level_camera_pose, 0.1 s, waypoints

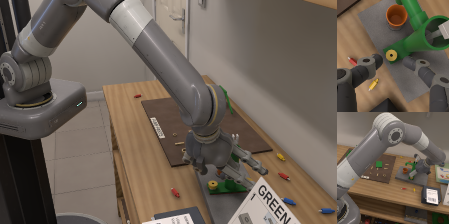R 118 571 763, 18 90 39, 91 -1 -41, 34, tips 0 -30 176, 30 124 157, 0 27 178, -30 125 156. Camera 675, 0 46 89, 100 0 0
R530643441518590539591499459034t500500500i500500500m500500500r500500500

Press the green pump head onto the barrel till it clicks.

R530645442520590539589500455034r500499500
